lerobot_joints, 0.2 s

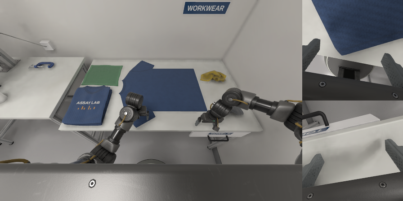R joints 55 52 -84 101 -72 -24 133, 419 -365 795, 0 0 -100, 0 100 0, 110. L joints 14 -3 -29 100 10 -114 20, 449 86 824, 0 0 -100, 0 -100 0, 110. Torso joints 812. Base. Head 0 55. Camera 122 0 1496, 57 0 -82, 0 -100 0
{"right_j1.pos": 55.3, "right_j2.pos": 52.2, "right_j3.pos": -83.9, "right_j4.pos": 100.8, "right_j5.pos": -71.6, "right_j6.pos": -24.2, "right_j7.pos": 133.5, "right_grip.pos": 100, "left_j1.pos": 14.0, "left_j2.pos": -3.2, "left_j3.pos": -29.2, "left_j4.pos": 99.6, "left_j5.pos": 10.1, "left_j6.pos": -113.8, "left_j7.pos": 19.9, "left_grip.pos": 100, "t1.pos": 811.5, "forward.pos": 0.0, "left.pos": 0.0, "turn_left.pos": 0.0, "pan.pos": 0.0, "tilt.pos": 55.1}

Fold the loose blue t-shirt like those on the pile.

{"right_j1.pos": 56.9, "right_j2.pos": 51.5, "right_j3.pos": -83.3, "right_j4.pos": 97.4, "right_j5.pos": -72.3, "right_j6.pos": -22.3, "right_j7.pos": 131.3, "right_grip.pos": 77, "left_j1.pos": 12.9, "left_j2.pos": -2.7, "left_j3.pos": -29.2, "left_j4.pos": 100.3, "left_j5.pos": 10.1, "left_j6.pos": -113.3, "left_j7.pos": 19.8, "left_grip.pos": 78, "t1.pos": 811.6, "forward.pos": 0.0, "left.pos": 0.0, "turn_left.pos": 0.0, "pan.pos": 0.1, "tilt.pos": 55.1}
